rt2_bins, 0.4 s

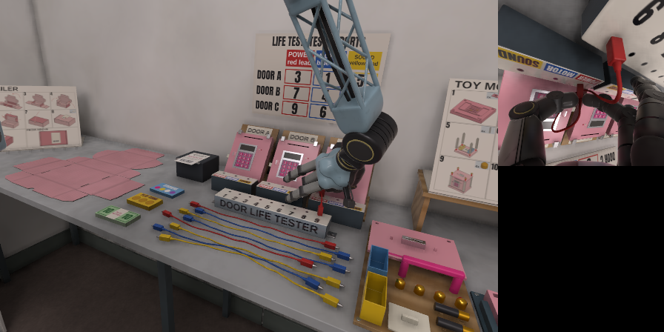R 789 459 78, 11 68 -72, -98 19 3, 5, tips 0 -16 158, 30 95 176, 0 12 160, -30 97 176. Base. Camera 375 -188 402, 27 90 -34, 96 -27 5

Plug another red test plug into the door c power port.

0 128 128 131 129 127 127 255 128 128 128 128 128 128 128 128 128 128 128 128 128 128 128
